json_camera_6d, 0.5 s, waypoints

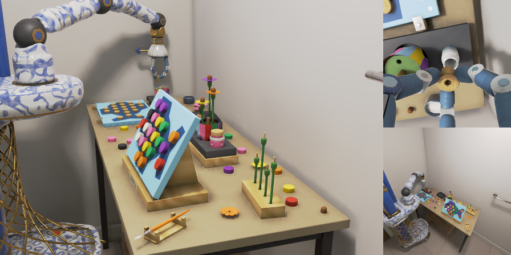R -160 -244 2120, -3 96 29, 44 -25 86, 19, tips 0 -17 146, 17 9 146, -14 8 146. Base. Camera 535, -1 -95 -30
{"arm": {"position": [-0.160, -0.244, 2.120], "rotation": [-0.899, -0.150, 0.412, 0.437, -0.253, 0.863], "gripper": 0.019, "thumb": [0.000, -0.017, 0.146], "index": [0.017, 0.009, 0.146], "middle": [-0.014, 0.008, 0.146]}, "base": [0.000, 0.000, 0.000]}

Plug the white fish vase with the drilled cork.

{"arm": {"position": [-0.156, -0.237, 2.127], "rotation": [-0.899, -0.149, 0.411, 0.437, -0.262, 0.861], "gripper": 0.004, "thumb": [0.000, -0.007, 0.141], "index": [0.001, 0.001, 0.137], "middle": [0.002, 0.002, 0.138]}, "base": [0.000, 0.000, 0.000]}
